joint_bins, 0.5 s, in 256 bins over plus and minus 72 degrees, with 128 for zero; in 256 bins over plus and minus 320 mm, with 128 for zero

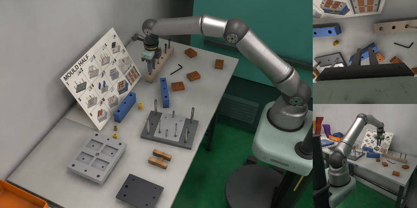R joints -8 45 -7 62 5 73 1, 688 49 1006, 0 0 -100, 0 -100 0, 20. Torso joints 509. Base. Camera 158 1128 1991, 30 -63 -72, -91 -42 0

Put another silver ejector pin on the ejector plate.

139 144 128 105 129 135 119 46 128 128 128 128
